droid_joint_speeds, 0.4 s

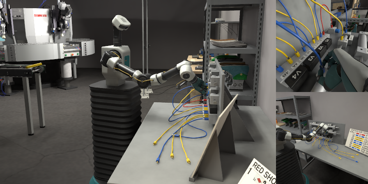R joints 62 5 57 40 -86 -120, 732 -182 199, 76 2 -65, -23 94 -24, 3, tips 19 34 107, 19 58 108, 6 45 62, -10 43 56, -22 42 51. Torso joints 372. Base. Camera 1060 -2034 651, -39 89 -22, 92 40 -1

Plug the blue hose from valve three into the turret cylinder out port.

[0.04, 0.00, -0.08, 0.00, 0.03, -0.02, 1.00, 0.000, 0.000, 0.000, 0.000, 0.000, 0.000, 0.000, 0.000, 0.000, 0.000, 0.000, 0.000, 0.000, 0.000, 0.000, 0.000, 0.000, 0.000, 0.000]
